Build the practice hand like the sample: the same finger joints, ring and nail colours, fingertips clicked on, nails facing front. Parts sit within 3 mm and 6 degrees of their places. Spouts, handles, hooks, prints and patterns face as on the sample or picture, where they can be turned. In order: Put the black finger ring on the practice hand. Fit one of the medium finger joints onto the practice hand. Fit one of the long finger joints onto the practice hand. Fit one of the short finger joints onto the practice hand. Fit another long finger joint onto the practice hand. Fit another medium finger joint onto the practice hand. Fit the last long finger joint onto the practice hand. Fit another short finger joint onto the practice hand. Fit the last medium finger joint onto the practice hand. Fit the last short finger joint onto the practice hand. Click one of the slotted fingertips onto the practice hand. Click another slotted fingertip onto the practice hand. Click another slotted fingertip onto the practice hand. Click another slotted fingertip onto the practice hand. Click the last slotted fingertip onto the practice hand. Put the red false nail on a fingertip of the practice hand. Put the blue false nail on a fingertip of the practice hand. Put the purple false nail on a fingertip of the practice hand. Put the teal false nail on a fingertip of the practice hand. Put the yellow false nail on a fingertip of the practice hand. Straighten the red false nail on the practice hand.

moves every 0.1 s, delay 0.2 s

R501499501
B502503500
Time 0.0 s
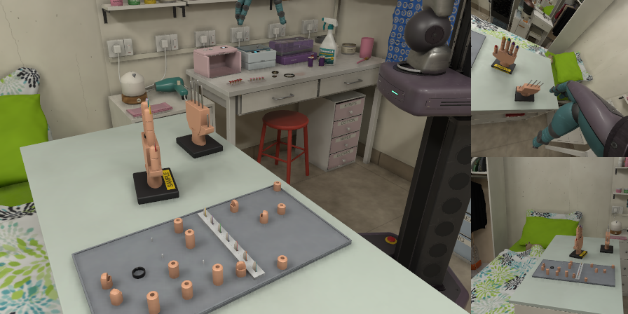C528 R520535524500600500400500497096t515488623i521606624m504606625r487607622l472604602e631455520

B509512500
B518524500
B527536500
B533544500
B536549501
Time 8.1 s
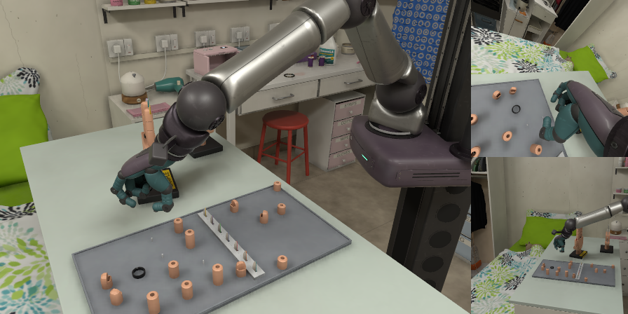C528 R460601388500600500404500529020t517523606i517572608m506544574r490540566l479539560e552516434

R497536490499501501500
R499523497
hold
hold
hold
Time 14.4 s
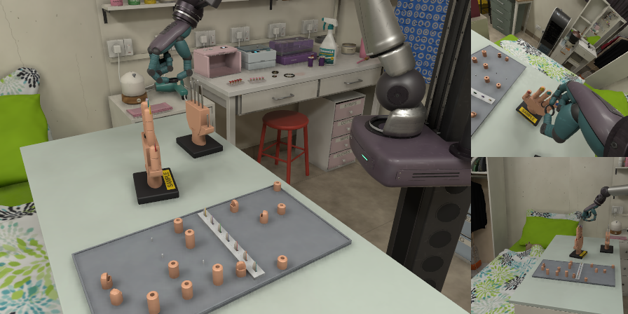C528 R466560468511599494416506446010t518528607i518563608m506544568r490541561l479540555e569494503

R509504580499477497500
R509510578499477497500
R509516575499478497500
R508523566500481497500
R507529553500485497500
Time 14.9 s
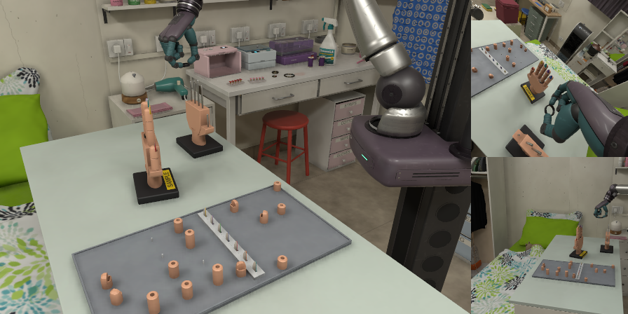C528 R470560497516599496435507424010t518528607i518563608m506544568r490541561l479540555e565502516

R505530535500489498500
R503527520
R502519508
R501511502
hold
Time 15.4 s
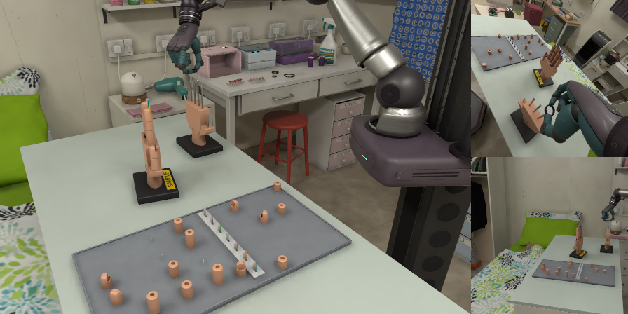C528 R472572518519598498453508412010t518528607i518563608m506544568r490541561l479540555e558514526

hold
hold
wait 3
R501499498
hold
hold
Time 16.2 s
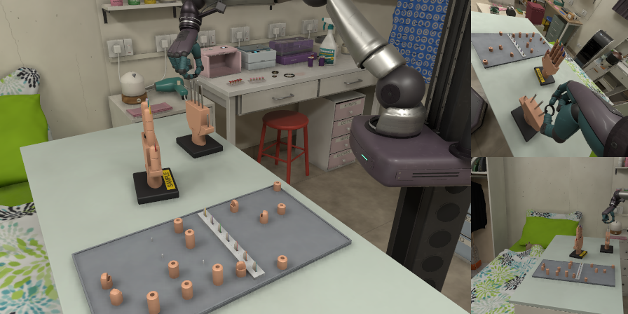C528 R472574518520598499453508412010t518528607i518563608m506544568r490541561l479540555e557514526

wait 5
R501504500
R501510500t501502498i500497499m500500499r500501499
R501518500
R501524499
R502529499
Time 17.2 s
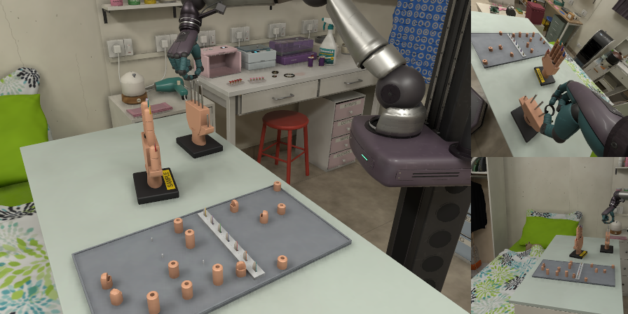C528 R472576518519598499453508412010t518529606i518563608m506544568r490542560l479540555e557515527

R501531499
R502532500
R501530500
R501525500
R501518499t499501499i500497499
